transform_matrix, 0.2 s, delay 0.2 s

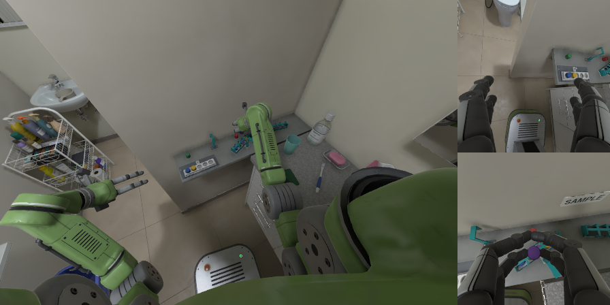R 660 -250 1052, 61 1 -80, 3 -100 1, 0, tips 18 -8 141, 18 3 139, -18 17 145, -18 -17 145. L 448 288 1077, 55 -24 -80, 8 -94 34, 126, tips 18 74 147, 18 -74 147, -18 -74 147, -18 74 147. Base. Head -16 53. Camera 104 -20 1620, 58 -17 -80, -28 -96 0
right matrix: 0.794 0.034 0.606 0.660 0.033 -0.999 0.013 -0.250 0.606 0.009 -0.795 1.052; gripper: 0.000; thumb: 0.018 -0.008 0.141; index: 0.018 0.003 0.139; middle: -0.018 0.017 0.145; ring: -0.018 -0.017 0.145
left matrix: 0.834 0.077 0.546 0.448 0.246 -0.938 -0.245 0.288 0.493 0.339 -0.801 1.077; gripper: 0.126; thumb: 0.018 0.074 0.147; index: 0.018 -0.074 0.147; middle: -0.018 -0.074 0.147; ring: -0.018 0.074 0.147
base: 0.000 0.000 0.000
head: -0.280 0.924

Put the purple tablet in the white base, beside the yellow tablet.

right matrix: 0.744 0.347 0.570 0.640 0.276 -0.938 0.210 -0.162 0.608 0.001 -0.794 1.045; gripper: 0.014; thumb: 0.018 -0.019 0.145; index: 0.018 0.017 0.145; middle: -0.018 0.013 0.144; ring: -0.018 -0.012 0.144
left matrix: 0.834 0.076 0.547 0.448 0.246 -0.938 -0.245 0.288 0.494 0.339 -0.801 1.077
